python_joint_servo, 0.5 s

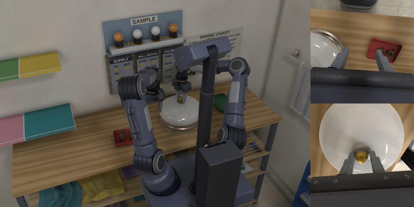R joints 15 41 45 83 -47 80 -74, 515 -146 1025, 0 0 -100, -92 -40 0, 36. L joints -45 20 -17 101 -13 71 34, 387 66 1082, 0 0 -100, 0 100 0, 62. Torso joints 533. Base. Camera -819 460 2042, 77 -26 -58, -34 -94 -3
right.servo_j([0.258, 0.723, 0.792, 1.456, -0.823, 1.398, -1.286])
right.gripper.move(0.036)
left.servo_j([-0.789, 0.354, -0.290, 1.755, -0.218, 1.231, 0.596])
left.gripper.move(0.062)
torso.move(0.533)
base.move(0.000, 0.000, 0.000)

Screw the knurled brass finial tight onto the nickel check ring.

right.servo_j([0.348, 0.802, 0.979, 1.454, -0.944, 1.484, -2.344])
right.gripper.move(0.023)
